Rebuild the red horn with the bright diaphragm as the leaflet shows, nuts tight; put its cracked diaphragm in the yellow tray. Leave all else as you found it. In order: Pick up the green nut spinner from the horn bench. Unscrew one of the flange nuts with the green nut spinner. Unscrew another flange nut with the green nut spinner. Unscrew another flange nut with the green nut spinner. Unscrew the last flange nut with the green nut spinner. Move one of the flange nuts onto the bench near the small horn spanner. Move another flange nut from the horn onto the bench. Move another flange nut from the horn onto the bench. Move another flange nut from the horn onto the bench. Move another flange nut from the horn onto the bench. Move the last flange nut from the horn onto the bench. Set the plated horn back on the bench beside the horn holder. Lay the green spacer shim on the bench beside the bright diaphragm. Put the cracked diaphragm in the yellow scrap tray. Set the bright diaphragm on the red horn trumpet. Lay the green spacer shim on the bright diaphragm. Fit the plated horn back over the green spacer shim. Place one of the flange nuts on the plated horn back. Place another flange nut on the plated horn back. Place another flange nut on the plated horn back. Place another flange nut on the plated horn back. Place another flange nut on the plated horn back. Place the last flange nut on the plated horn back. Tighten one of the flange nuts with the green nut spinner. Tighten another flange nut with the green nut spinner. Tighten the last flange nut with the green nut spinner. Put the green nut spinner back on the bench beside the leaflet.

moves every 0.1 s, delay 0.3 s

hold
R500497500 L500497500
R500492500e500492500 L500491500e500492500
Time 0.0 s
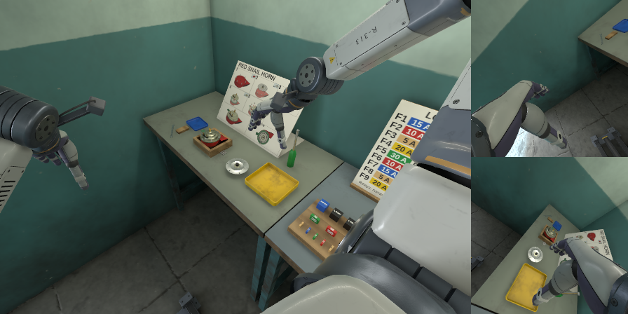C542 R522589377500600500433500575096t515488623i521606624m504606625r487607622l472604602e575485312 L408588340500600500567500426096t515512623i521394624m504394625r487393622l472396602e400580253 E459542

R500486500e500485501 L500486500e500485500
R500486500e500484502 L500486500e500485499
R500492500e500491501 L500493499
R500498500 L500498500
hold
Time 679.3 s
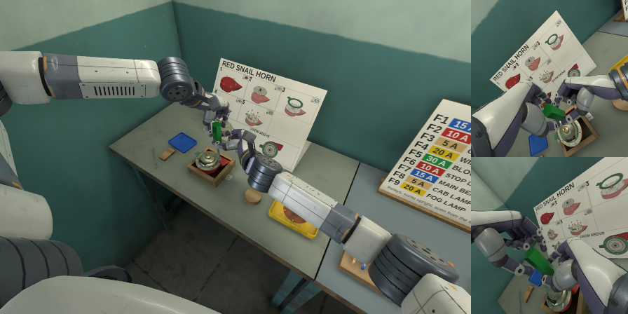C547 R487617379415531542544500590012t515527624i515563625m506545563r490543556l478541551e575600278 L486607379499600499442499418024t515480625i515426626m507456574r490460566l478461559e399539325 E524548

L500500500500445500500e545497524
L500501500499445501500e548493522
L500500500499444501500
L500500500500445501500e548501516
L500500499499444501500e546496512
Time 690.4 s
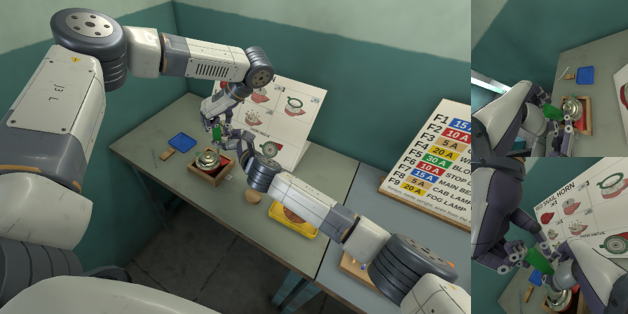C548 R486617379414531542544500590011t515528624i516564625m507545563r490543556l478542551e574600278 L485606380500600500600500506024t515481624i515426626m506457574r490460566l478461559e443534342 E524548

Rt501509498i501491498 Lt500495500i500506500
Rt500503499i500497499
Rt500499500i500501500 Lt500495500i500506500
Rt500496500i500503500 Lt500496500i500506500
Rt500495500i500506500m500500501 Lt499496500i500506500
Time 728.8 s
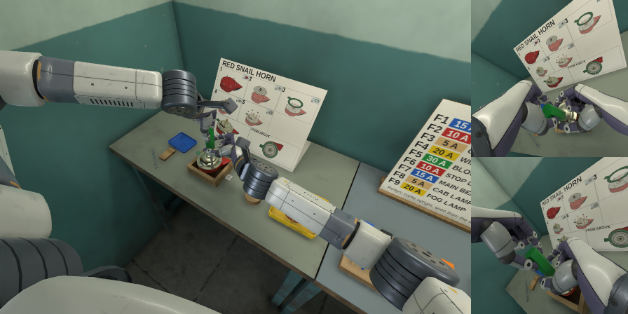C548 R481617372412531536538500592022t515521624i515573625m506543574r490540566l479539560e575601277 L481606373499600500469500405012t515473624i515437625m506454563r490458556l478458551e398536324 E524548

L500501501500536500500
L500500501499536500500
L499500500500537500500
L500500499500539499500
L501500499500540499500
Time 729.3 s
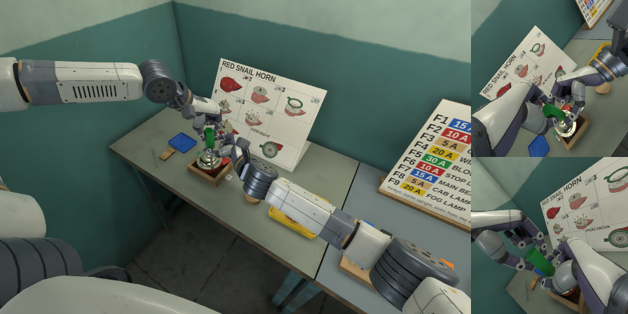C547 R481617372412531536538500592022t515521624i515573625m506543574r490540566l479539560e575601277 L481607373499600500415499447012t515473624i515437625m506454563r490458556l478458551e392539319 E524548

L501500499500546500500
R500500500 L500501499500551500500e531503524
L500500499500555500500
L500500499500555500500
L500500499499556500500e546503525
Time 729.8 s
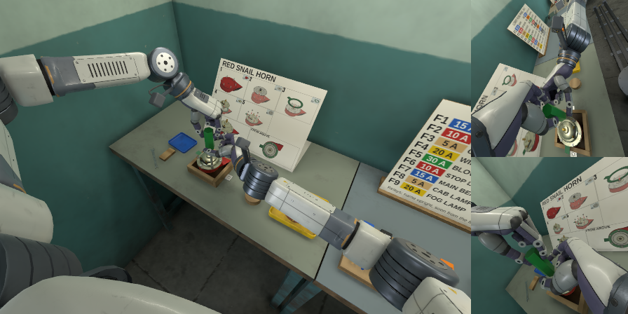C547 R481617372412531536538500592022t515521624i515573625m506543574r490540566l479539560e575601277 L481606372499600500402499517012t515473624i515437625m506454563r490458556l478458551e398543324 E524548

L499500499499555501500
R500500499 L499500500500555501500e547499519
L499500500501555501500
L498500500501556501500e536496510
L498500500500553501500
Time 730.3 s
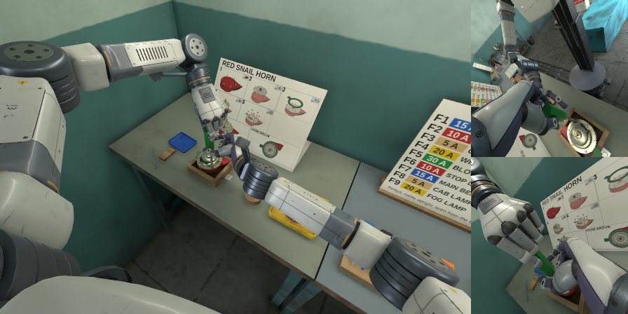C548 R481617372412531536538500592022t515521624i515573625m506543574r490540566l479539560e575601277 L480606372501600500459501591012t515473624i515437625m506454563r490458556l478458551e418544337 E524548

L498500501500536501500
hold
hold
hold
L500500500500500501500
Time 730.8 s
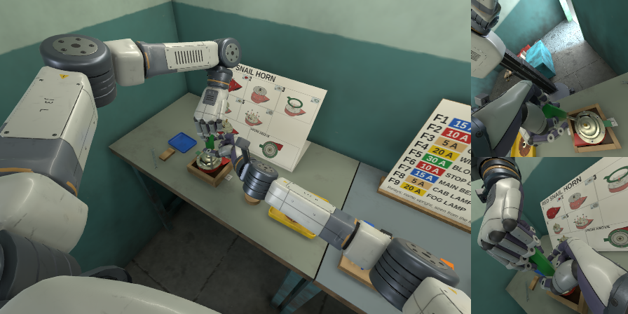C548 R481617372412531536538500592022t515521624i515573625m506543574r490540566l479539560e575601277 L480606372501600499537500593012t515473624i515437625m506454563r490458556l478458551e434543342 E524548

hold
hold
Rt500504500i500496500 Lt500492498i501507498
R499500500 Lt500499500i500501500
Rt500504500i500496500 Lt500502500i500498500
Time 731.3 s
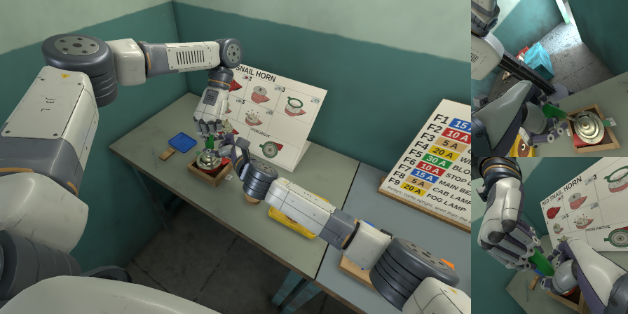C548 R481617372412531536538500592022t515521624i515573625m506543574r490540566l479539560e575601277 L480606372500600500538500593012t515473624i515437625m506454563r490458556l478458551e435543342 E524548

Rt500503500i500496500 Lt500504500i500496500
Rt500503500i500496500 Lt500508500i500490500m500500502r500501502l500501501
Rt500503500i500495500 Li500491500m500501503r500501504l500502504
Rt500503500i500495500 Lt500503500m500500506l501503504
Rt500503500i500495500 Li500499500m500500506r500501506l501501505
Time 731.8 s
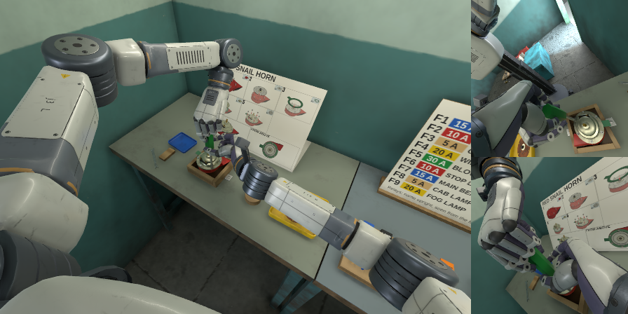C548 R481617372412531536538500592015t515526624i516568625m506543574r490540566l479539560e575601277 L480606372500600500538500593017t515476624i515433626m506454563r490458556l478458551e435543342 E524548

Ri500496499 Lm500500506r500501505
Rt501508498i501492497m500500498r500500498l500501498 Lm500501505r500501505l500500503
Rt501513496i502488496m500500497r500500497l501500497 Lm500501504r500500502
Ri501489497m500500497l501501497 Lr500500502l500500502
Rt501513497i501488497m500500497r500500497l501501497
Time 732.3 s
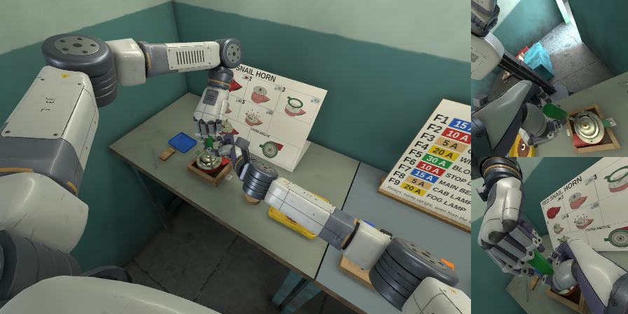C548 R481617372412531536538500592012t515527624i515565626m506543574r490540566l479539560e575601277 L480606372500600500538500593025t515481624i515426626m506455571r490460564l479460557e435543342 E524548

Rm500500497r500500497
Rm500500497l500500498 L500500500500496500500
Rm500500497r500500497l500500498 L500500500500487500500e496498499
L500500501500473500500
Rm500500497r500501497l500501498 L500500501501459500500
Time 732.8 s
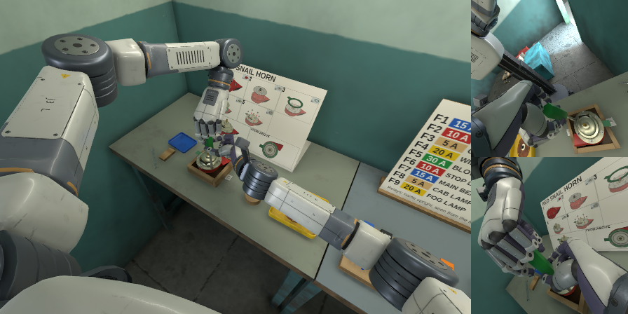C548 R481617372412531536538500592011t515528624i515564625m506544569r490540561l479540555e575601277 L480606372500600500538500593024t515481624i515426626m507456574r490460566l478460559e435543342 E524548

L499500501500449500500e467504491
R499500500m500500497l500501498 L499500500500446499500
R499500500m500501498r499501498 L500500500500445499500e456500484
L500500500500445499500
L500500501500444500500e454495476
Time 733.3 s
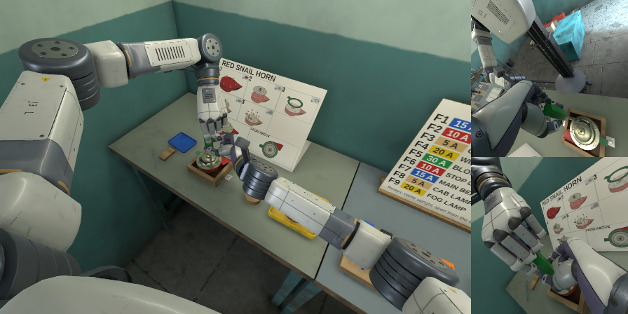C548 R481617372412531536538500592011t515528624i515564625m506544565r490541557l478541552e575601277 L480606372499600500475500597024t515481624i515426626m507456574r490460566l478460559e427544340 E524548

L500500501501444500500
L500499500501446499500
L500499500501449499500
L500499500501453499500e474492478
L501500500501457499500
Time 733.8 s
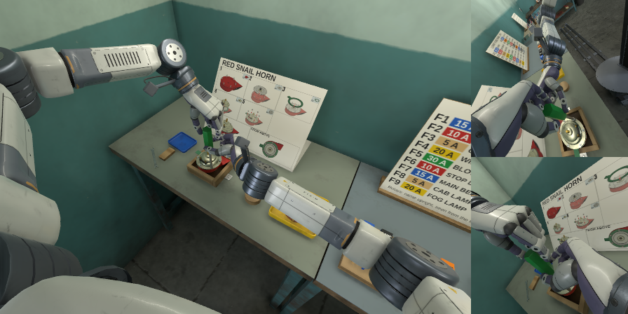C548 R481616372412531536538500592011t515528624i515564625m506545563r490542556l478542551e575601277 L480606373499600500406499533024t515481624i515426626m507456574r490460566l478460559e405542330 E524548

L501500499500461499500
L501500499500464500500
L500500500500465500500e496501496
L500500500500465500500e498508499
L499500501500464500500
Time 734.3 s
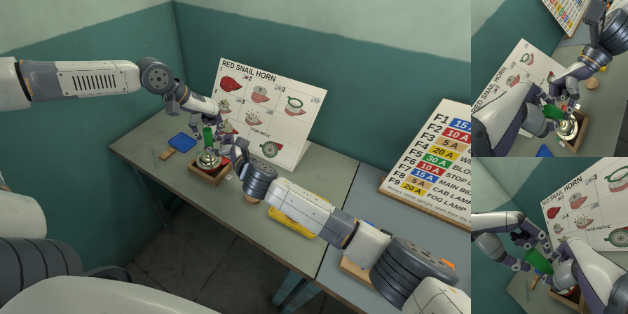C547 R481617372412531536538500592011t515528624i515564625m506545563r490542556l478542551e575601277 L480606373500600500410500457024t515481624i515426626m507456574r490460566l478460559e392540319 E524548

L500500501500460500500
L500499502501456500500
L501500501501452500500
L500500501500448500500
L500500501500446500500
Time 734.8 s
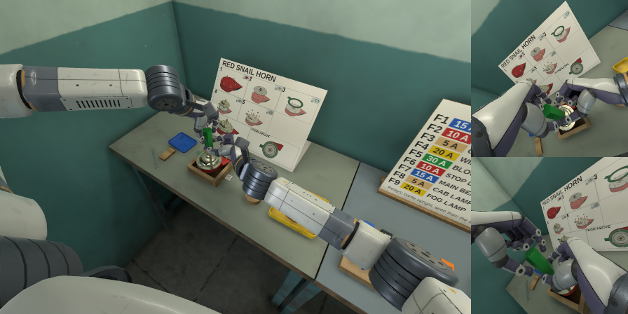C547 R481617372412531536538500592011t515528624i515564625m506545563r490542556l478542551e575601277 L480607373500600499454499411024t515481624i515426626m507456574r490460566l478460559e392541319 E524548

L500500501500444501500
L500500500500444501500e549498527
L500500499499445501500
L500501499499445501500e545497518
L500501499499445501500e544484513
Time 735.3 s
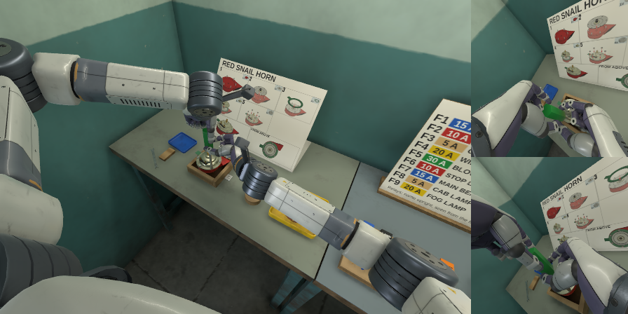C548 R481617372412531536538500592011t515528624i515564625m506545563r490542556l478542551e575601277 L480606373501600500545500410024t515481624i515426626m507456574r490460566l478460559e408540332 E524548

L500500499499445501500e542477509
L500499500500444500500e538479506
L500499500500456500500e527485503
Rt500512497r500501500 L500499500500477500500
hold
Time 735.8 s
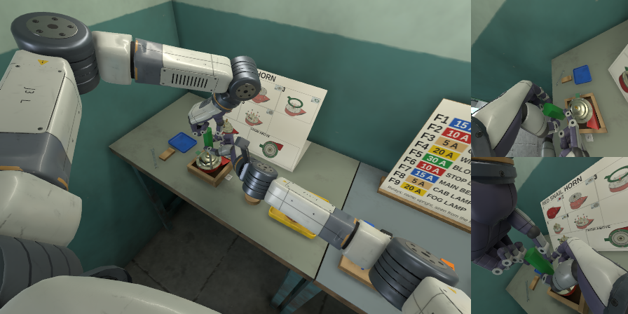C548 R481617372412531536538500592011t515528624i515564625m506545563r490542556l478542551e575601277 L479607372500600500599500487024t515481624i515426626m507456574r490460566l478460559e430536340 E524548

R499500500
hold
Rt500509498i502491498 Lt500495500i500506500
Rt500503499i500497499
Rt500499500i500501500 Li500506500
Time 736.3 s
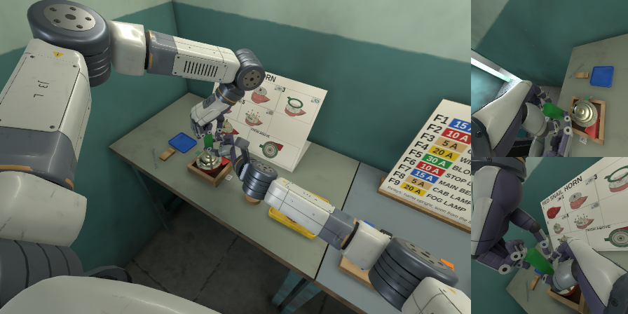C547 R481617372412531536538500592011t515528624i515564625m506545563r490543556l478542551e575601277 L480606373500600500599500517024t515481624i515426626m507456574r490460566l478460559e437532341 E524548

Rt500497500i500503500 Lt500496500i500506500
Rt500495500i500505500 Lt500496500i500506500
Rt500493500i500508500m500500502r500499502l500500503 Li500507500
Rt500495500i500506500m500498507r500498506l500499503 Lt499500500i500503499
Ri500503500m500498508r500498506l501498506 Lt500495499i501507498m500500499r500500499
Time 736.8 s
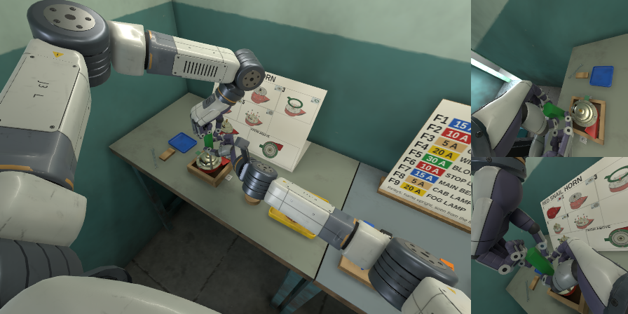C547 R481617372412531536538500592015t515526624i515567626m506545563r490543556l478542551e575601277 L480606373500600500599500517015t515475624i515434626m507456574r490460566l478460559e437532341 E524548

Rm500499507r500500502l500499503 Lt501489497i502510496m500500497r500500497l501500498
Ri500499500m500501504r500500502l500500503 Lt502485496i502512496
Rm500500502r500500502l500500502 Lm500500497r500500497l501500497
Rm500501502 Lt501487497i502513497m500500497r500500497
Rr500500502 Li502513496m500500497r500500497l500500498
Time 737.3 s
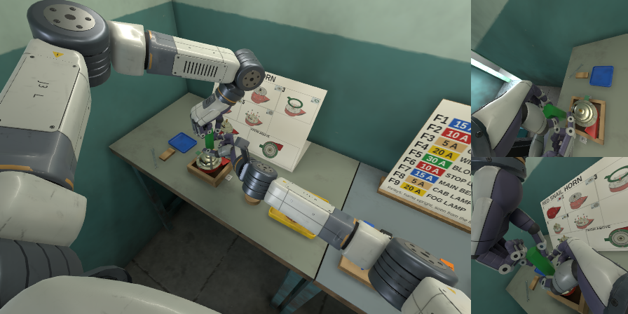C548 R481617372412531536538500592023t514520624i515574626m506543572r490541562l478540556e575601277 L480606373500600500599500517012t515474624i516437625m507456572r490460564l479460558e437532341 E524548

Rr500500502l501500501 Lm500500497r500500497l500500498
L500500500500501500500
L500500500500510500500m500500497r500499497l500499498
Rr500500501l500499501 L499500500500521500500
L499500500500536500500m500500497r500499498l500499498e486490495
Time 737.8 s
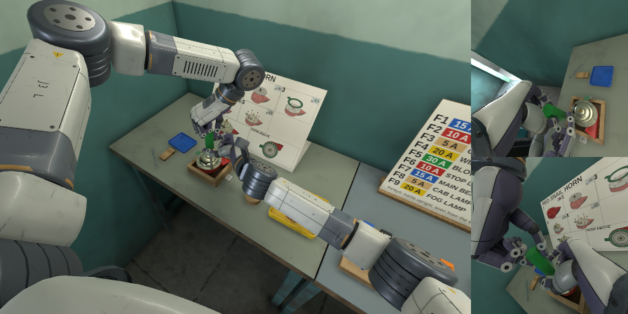C548 R481617372412531536538500592023t514520624i515573626m506544574r490540565l479540559e575601277 L480606373500600500599500517012t515474624i516438625m507456568r490460560l479460555e437532341 E524548

L499500499500547500500
L499500499500553500500m500499498r499499498l500499498
L500500499500554500500e465494488
L500500500500555500500e456503485
L500500499500554500500m500500499r500498499
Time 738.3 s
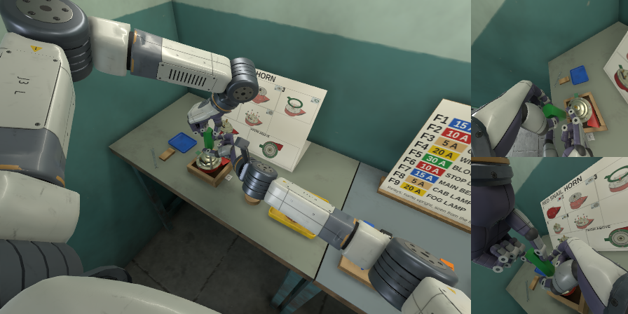C547 R481617372412531536538500592023t514520624i515573626m506544574r490540566l479539560e574601277 L479606373500600500592500461012t515474624i516438625m507456564r490459557l478459552e431529339 E524548

L499500500500554500500e446522478
L499500500500555500500
L499500500500555499500
L500500500500554499500
L500500501500548499500e473507478
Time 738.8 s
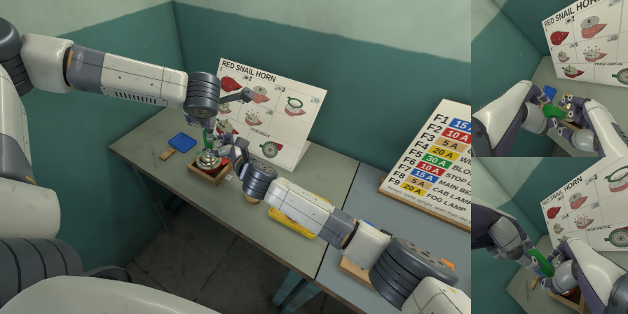C548 R481617372412531536538500592023t514520624i515573626m506544574r490540566l478539560e575601277 L479606372499600500529500404012t515474624i516438625m507455563r490457556l478458551e409532331 E524548

L499501501500543499500
R500500500 L500501502499539499500
L499500502499537500500
L499500502500536500500
L500501501500536500500
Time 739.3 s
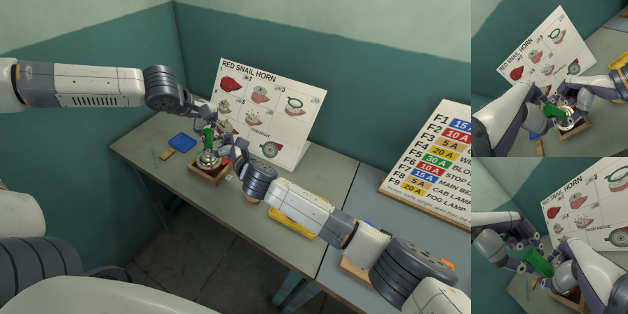C547 R481617372412531536538500592023t514520624i515573626m506544574r490540566l478539560e575601277 L479606372500600500437500422012t515474624i516438625m507455562r490457556l478458551e392538319 E524548

L500501500500537500500
L501500500500539499500
L501500500500543499500
L501500500500548500500
R500500500 L501500500500552500500e533503525
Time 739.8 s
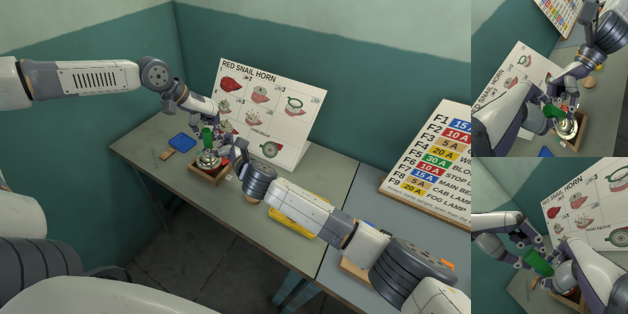C547 R480617372412531536538500592023t514520624i515573626m506544574r490540566l478539560e575601277 L479606373499600500403499476012t515474624i516438625m507455562r490457556l478458551e392540320 E524548

R500500499 L501500500500555500500
L501500500500556500500e546500527
L501500500500556500500
L500500500500555501500
L500500500500556501500e546499517
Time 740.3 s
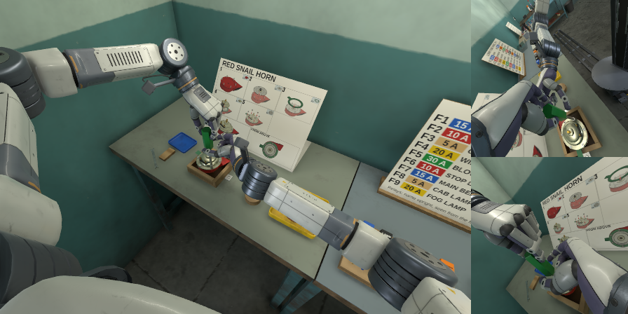C548 R480617372412531536538500592023t514520624i515573626m506544574r490540566l478539560e575601277 L479606372500600500420500560012t515474624i516438625m507455562r490457556l478458551e406543330 E524548

L500500500500556501500
L500500500500556501500e535494508
L499500500501548501500
L499500500501527501500t502486497i502512497
hold
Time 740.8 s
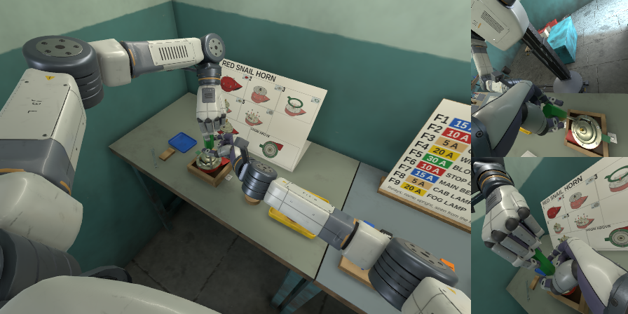C548 R480617372412531536538500592023t514520624i515573626m506544574r490540566l478539560e575601277 L480606372501600499505501600012t515474624i516438625m507455562r490457556l478458551e428543340 E524548

L499500501500501501500
hold
hold
hold
Rt501503500i500496500 Lt501489497i501512496
